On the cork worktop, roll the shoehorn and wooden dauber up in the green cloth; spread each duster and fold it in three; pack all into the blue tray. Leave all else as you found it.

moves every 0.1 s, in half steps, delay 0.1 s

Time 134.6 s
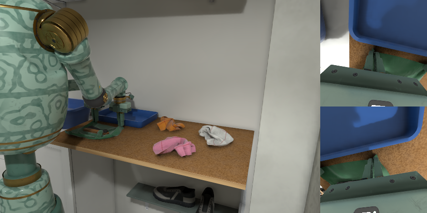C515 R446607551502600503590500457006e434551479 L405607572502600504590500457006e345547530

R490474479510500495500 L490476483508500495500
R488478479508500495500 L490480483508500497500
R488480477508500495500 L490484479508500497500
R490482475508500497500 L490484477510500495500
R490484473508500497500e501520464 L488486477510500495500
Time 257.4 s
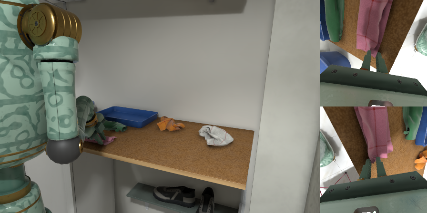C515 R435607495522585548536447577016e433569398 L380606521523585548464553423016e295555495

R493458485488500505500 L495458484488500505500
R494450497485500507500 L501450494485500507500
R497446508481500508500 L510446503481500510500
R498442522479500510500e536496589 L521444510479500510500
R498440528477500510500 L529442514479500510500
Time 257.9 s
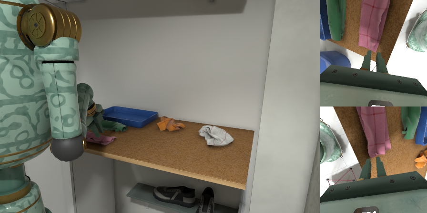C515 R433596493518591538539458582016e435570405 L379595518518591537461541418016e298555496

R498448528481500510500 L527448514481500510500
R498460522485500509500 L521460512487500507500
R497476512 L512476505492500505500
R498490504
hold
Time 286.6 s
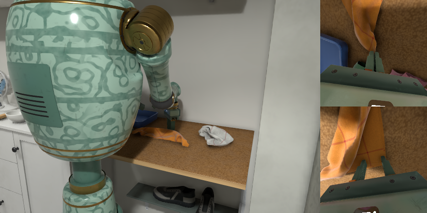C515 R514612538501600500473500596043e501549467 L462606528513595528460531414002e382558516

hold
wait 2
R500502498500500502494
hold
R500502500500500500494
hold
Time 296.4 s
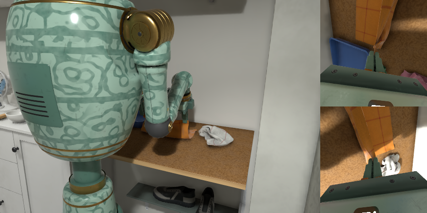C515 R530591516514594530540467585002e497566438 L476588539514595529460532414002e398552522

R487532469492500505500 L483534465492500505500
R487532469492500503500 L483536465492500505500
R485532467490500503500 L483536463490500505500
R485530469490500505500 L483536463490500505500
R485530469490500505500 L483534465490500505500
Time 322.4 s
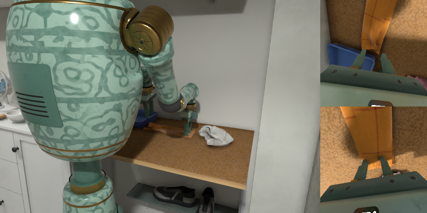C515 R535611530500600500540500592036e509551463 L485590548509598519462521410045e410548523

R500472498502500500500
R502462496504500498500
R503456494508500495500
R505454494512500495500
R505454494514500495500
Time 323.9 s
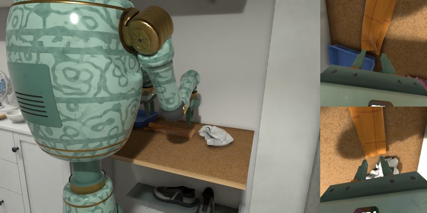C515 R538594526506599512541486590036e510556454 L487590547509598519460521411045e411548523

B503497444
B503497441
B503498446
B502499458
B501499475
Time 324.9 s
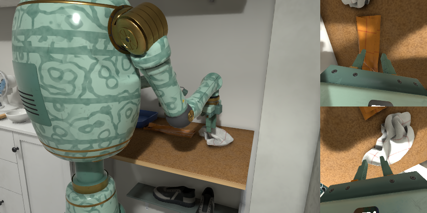C515 R558594501509599510560486579036e515556436 L513590533513598516441521422045e434548527

R499500494500506502504 L516500495497502494495
R499502488503512506500 L531500491495502488500
R501504484503516508500 L543500488492504483500
R500506480503520508500 L549502486490504481500
R498506480503522508500 L555502485490504479500
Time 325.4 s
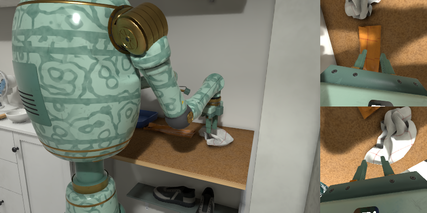C515 R558595498506599511568488572040e514557435 L520591531522597512441523423040e436548526

R498506482503522510500 L555502485490506479500
R497506484501520510500 L551502486490506481500
R495506486501520508500 L549504486490504483500
R495506488501522508500 L549510486490504483500
R493508491499522510500 L549514486489504485500
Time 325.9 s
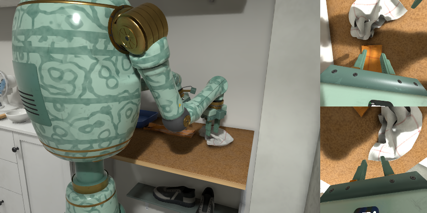C515 R557597494500599513582492557040e512559434 L534592528539592502442526423040e440546524

R493510491499522510500 L547518486489504487500
R493508493501520508500 L543520484491504487500
R495506492501516506500e498502496 L535518487493502489500
R495506494498512504500e502502496 L525512492493502493500
R498504496498508502500 L516506495
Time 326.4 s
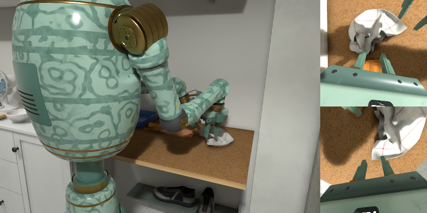C515 R556599492495599513591499541040e510559434 L545597524548587493442525422040e447544520

hold
hold
hold
hold
hold
R500504502500502500497 L498504500500500500494
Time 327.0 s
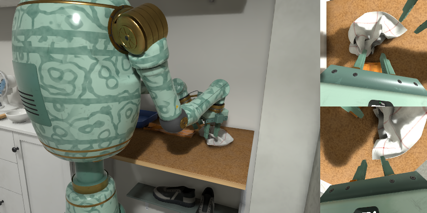C515 R555599492495599512592500539040e510560434 L547597524549587491442525422040e448543519

R500510504498504500496 L498508502
R500516504498506498500 L496510502
R500518504498508498500 L498510502500500500494
R500518504498508498500 L498510502
R500518504498506498500 L498510502500500500494
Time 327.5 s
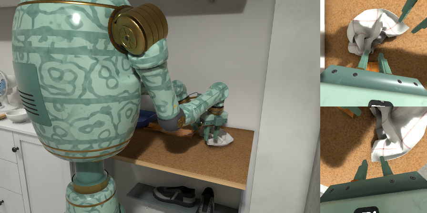C515 R556603493496599511594500534036e508559436 L546600525549587491442525422028e448543519

R500520502 L498510502
R500518502 L500510502500500498494
R500518502 L504508502
R500518500 L504510500
R500516500 L504508500
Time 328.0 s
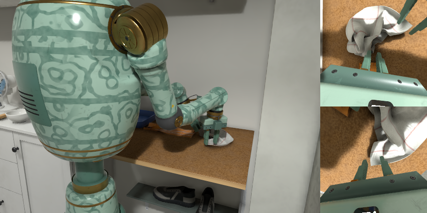C515 R556608494497599510595500532036e506559438 L547603525550586491442525422016e449543518

R500512500 L500506502
hold
L500500500
hold
hold
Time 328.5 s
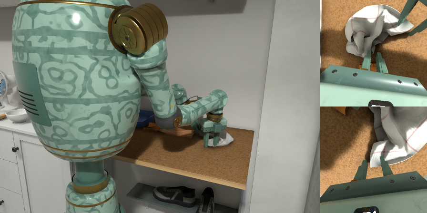C515 R556611494497599510595500532036e506559438 L547604525550586491442525422016e450542517

R498500500
hold
L502504498
L504508498
L508512497
L508514497
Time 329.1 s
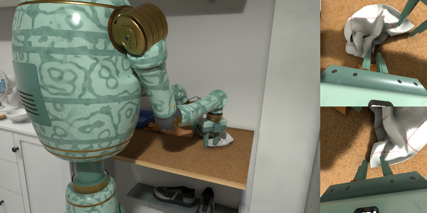C515 R556611494497599510595500532036e505559438 L548605525550586491442525422016e451542517

L508514497
L506514497
L506510497
L504508498
hold
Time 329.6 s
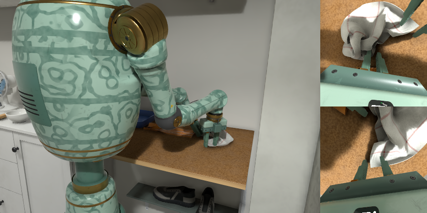C515 R556611494497599510595500532036e505559438 L550609525550586491442525422016e456539514

hold
hold
R500500500500500500495 L500498498500500502495
L500496496
R500498500500500500495 L499494494500500500500
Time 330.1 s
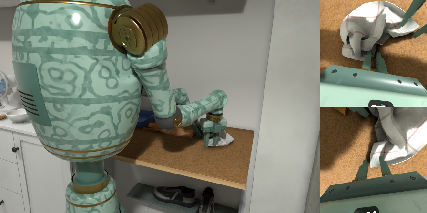C515 R556611494497599510595500532031e505559438 L550609525549587491442525422011e456538513

L497496494500500500497
R500498498500500500495
L500498500500500500497
R500500500500500500495 L500498500
hold
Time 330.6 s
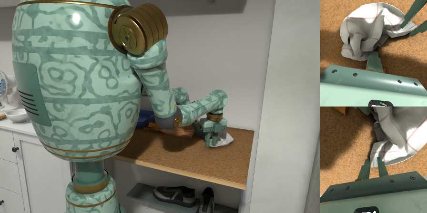C515 R556611494497599510595500532017e506559438 L550609524549587491442525422000e456539513

R498498500500500500495
hold
R500500498500500500497
hold
R500500500500500500497
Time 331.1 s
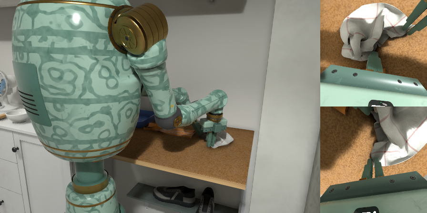C515 R556611494497599510595500532008e506559438 L550609524549587491442525422000e456539513

hold
R498500500500500500497
hold
hold
R500500498500500500505
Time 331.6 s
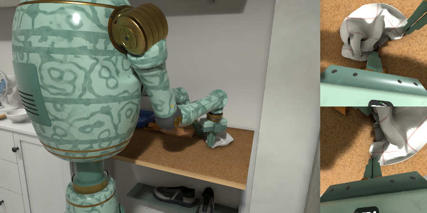C515 R556611494497599510595500532002e506558438 L550609524549587491442525422000e456539513

L500500500500500500519
hold
hold
L500500498
hold
L502500498
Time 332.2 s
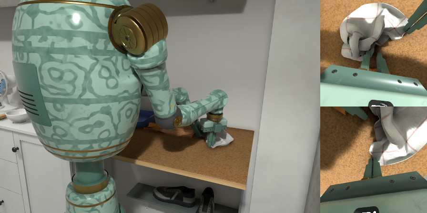C515 R556611494497599510595500532002e506559438 L550609524549587491442525422019e456538513

R498500500 L502500498
L504502498
L504504498
L506502497
hold
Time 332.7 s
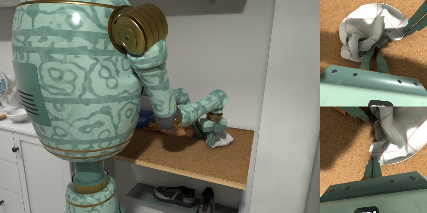C515 R556611494497599510595500532002e505559438 L551609523549587491442525422019e458537512

hold
L502502500
hold
hold
L500502498500500498495
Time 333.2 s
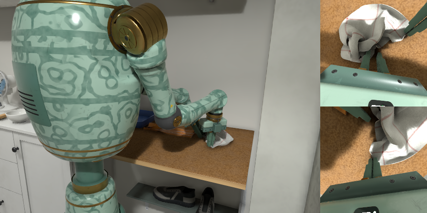C515 R556611494497599510595500532002e505559438 L551609523549587491442525422019e459535511

hold
L500502500500500500496
hold
L500500500500500500497
hold
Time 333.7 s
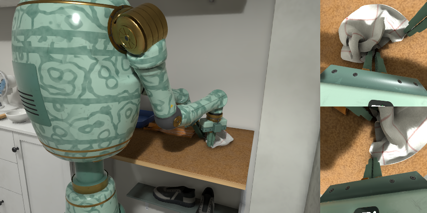C515 R556611494497599510595500532002e505559438 L551610523549587491442525422010e459535511

L500500500500500500497
hold
hold
hold
hold
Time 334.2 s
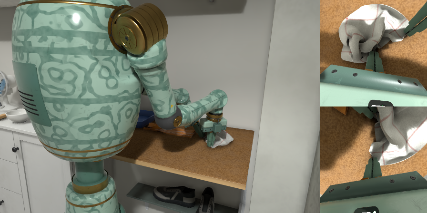C515 R556611494497599510595500532002e506559438 L551610523549587491442525422001e459535511

L498500500502500500505
L498498500502500500490
L500500500500500500500
hold
R502498500 L500496498
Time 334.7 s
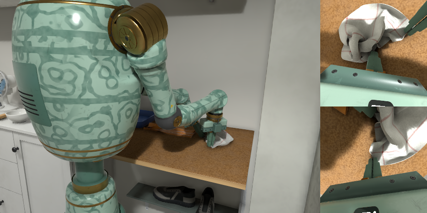C515 R556611494497599510595500532002e506559438 L551610523549587491442525422000e459536511

R504488498500498498500 L498486498502500500500
R506472495502496498500 L494474499504502502500
R508460495504494496500e513504485 L494460497506504501500
R510454495504494496500 L492456495506504503500
R510450495504494496500 L492452495506502503500
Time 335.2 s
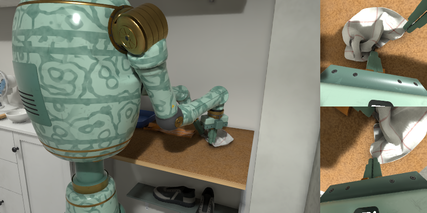C515 R557605493499599511594497535002e507559437 L550605523548587493441527424000e455539514

R510446495505492494500 L492448497508502501500
R508444497505492492500 L490444499508504501500
R508442497505492492500 L490442501508504503500
R508438499505492492500e527496486 L490440501510502503500
R508438501505492490500e531494483 L488438503510502501500
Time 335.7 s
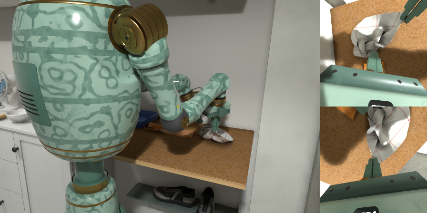C515 R560591492504599516591489541002e511559433 L548590522546589498438531428000e451541518

R508434501507490487500 L486434503510502501500
R506432501507490487500 L486432503512502503500
R506434501507490489500 L486432505512502503500
R506436501505490490500 L486434505510500503500
R504436504505490490500 L484438503510500503500
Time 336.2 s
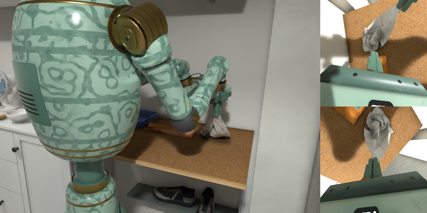C515 R562573493513597522585477547002e519557430 L545573523545589507436538433000e449539522

R502440504503492490500 L482440504510498501500
R498440504503492488500e545476492 L478440506510498503500e503484516
R495440506503490488500 L476440506510496503500
R491438509503488490500 L472438506510496505500
R485438509501488490500 L468438507508494505500
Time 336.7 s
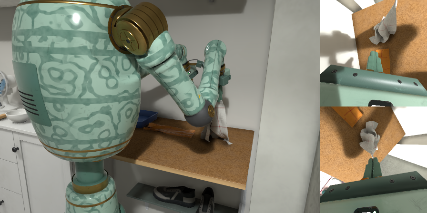C515 R562557494522594527578466553002e530551428 L539556524543589517437543435000e450536526

R483440512501490490500 L469440509508494505500
R481440512503490490500 L467440509511494507500
R479442512503490490500 L466444507511494507500
R481446512501490492500 L470448507508494505500e505458532
R483452510501490492500 L472452506506494505500e498440548
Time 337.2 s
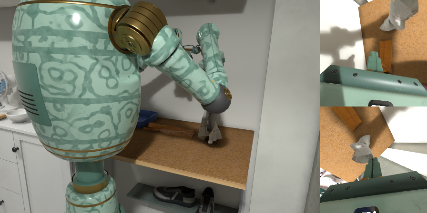C515 R558540498529591531568458560002e543540428 L531540527538589527438546436000e452531528

R483458510501492492500 L474458506506494505500e496434549
R485466509501494494500 L478466504505496506500e495442541
R489472507500496496500 L482472504504496504500e495452531
R494484503500496498500 L488484503
R498492500
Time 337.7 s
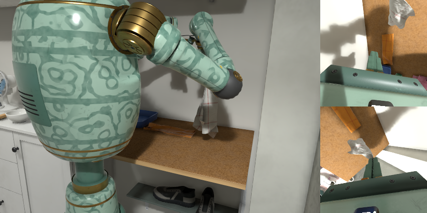C515 R554530500532589534561453564002e550529430 L525530528533588534440547436000e451516539

hold
hold
hold
hold
hold
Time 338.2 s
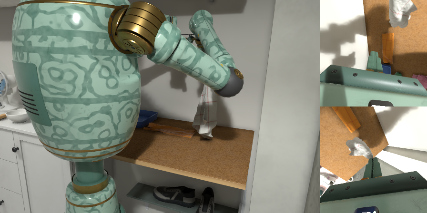C515 R554529500532588534560453564002e550528430 L524529528533588534440547436000e451515540

hold
hold
hold
hold
hold
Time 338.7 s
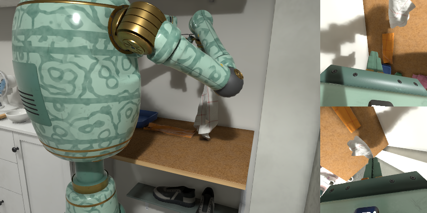C515 R554529500532588534560453564002e550528430 L524529528533588534440547436000e451515540

hold
hold
hold
hold
hold
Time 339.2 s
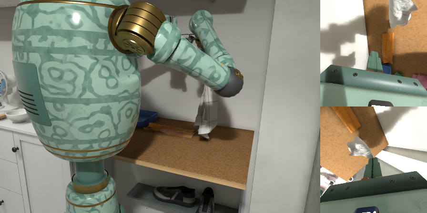C515 R554529500532588534560453564002e550528430 L524529528533588534440547436000e451515540

hold
hold
hold
hold
hold
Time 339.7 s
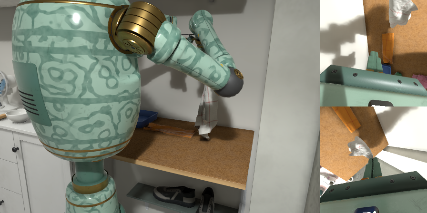C515 R554529500532588534560453564002e550528430 L524529528533588534440547436000e451515540

hold
hold
hold
hold
hold
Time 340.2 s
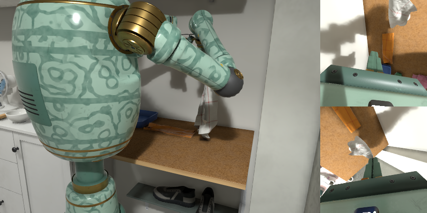C515 R554529500532588534560453564002e550528430 L524529528533588534440547436000e451515540

hold
hold
hold
hold
hold
hold
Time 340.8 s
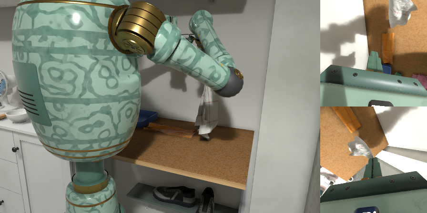C515 R554529500532588534560453564002e550528430 L524529528533588534440547436000e451515540

hold
hold
hold
B498500502
B491498514
B479495531
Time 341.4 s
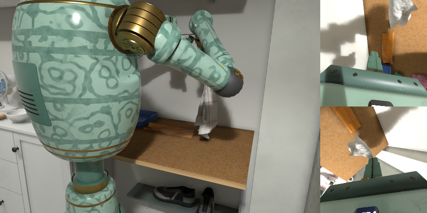C515 R553529501532588534560453565002e550528430 L524529529532588534440547435000e450515539

B468492547
B462490557
B462490557
B466491550
B476494535
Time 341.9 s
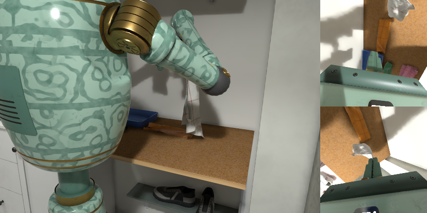C515 R530529504525588540547453575002e542528434 L496529526526588540453547426000e425515525

B489497516
hold
hold
hold
hold
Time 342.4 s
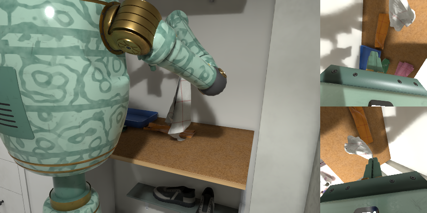C515 R526530505523588540544453577002e539528435 L491529525524588541456547423000e416515519

hold
hold
hold
hold
hold
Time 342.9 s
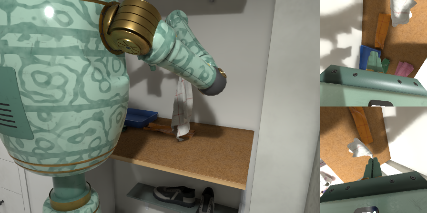C515 R526529505523588541544453577002e539528435 L491529525524588541456547424000e416515519

hold
hold
hold
hold
hold
